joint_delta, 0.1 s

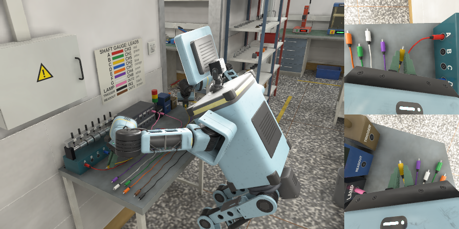R joints 138 56 -108 121 -110 98 -57, 496 -347 82, 24 -44 -87, -87 -50 1, 12. L joints 141 56 -118 111 -109 93 -53, 516 398 56, 14 48 -86, 96 -29 0, 12. Torso joints 326. Base. Camera -296 1140 829, 47 -77 -44, -86 -51 -3

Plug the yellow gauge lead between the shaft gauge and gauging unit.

R522444516494527496470488 L511512503518478474422488 T499 B500500500
